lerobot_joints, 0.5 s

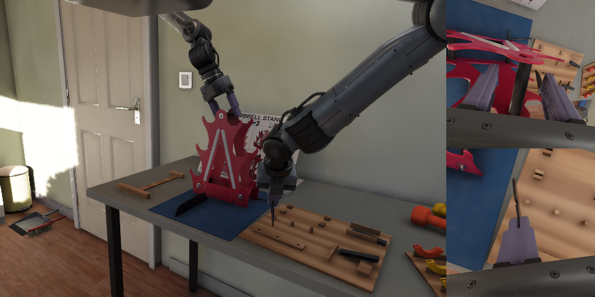R joints 38 57 -120 112 23 -41 -116, 264 -209 89, 45 22 -87, 44 -90 0, 2. L joints 93 26 -125 120 -33 -23 -6, 383 14 284, 20 -40 -90, 2 -91 41, 58. Torso joints 651. Base. Camera -415 -477 400, 82 52 -24, 54 -84 4
{"right_j1.pos": 38.3, "right_j2.pos": 56.5, "right_j3.pos": -119.6, "right_j4.pos": 112.0, "right_j5.pos": 22.7, "right_j6.pos": -40.7, "right_j7.pos": -115.6, "right_grip.pos": 2, "left_j1.pos": 92.9, "left_j2.pos": 26.4, "left_j3.pos": -124.9, "left_j4.pos": 119.6, "left_j5.pos": -32.9, "left_j6.pos": -23.1, "left_j7.pos": -6.0, "left_grip.pos": 62, "t1.pos": 651.2, "forward.pos": 0.0, "left.pos": 0.0, "turn_left.pos": 0.0}

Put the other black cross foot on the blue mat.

{"right_j1.pos": 27.2, "right_j2.pos": 35.5, "right_j3.pos": -117.1, "right_j4.pos": 106.8, "right_j5.pos": 48.8, "right_j6.pos": -64.7, "right_j7.pos": -118.4, "right_grip.pos": 0, "left_j1.pos": 92.9, "left_j2.pos": 26.4, "left_j3.pos": -124.9, "left_j4.pos": 119.6, "left_j5.pos": -32.9, "left_j6.pos": -23.2, "left_j7.pos": -6.0, "left_grip.pos": 62, "t1.pos": 651.2, "forward.pos": 0.0, "left.pos": 0.0, "turn_left.pos": 0.0}
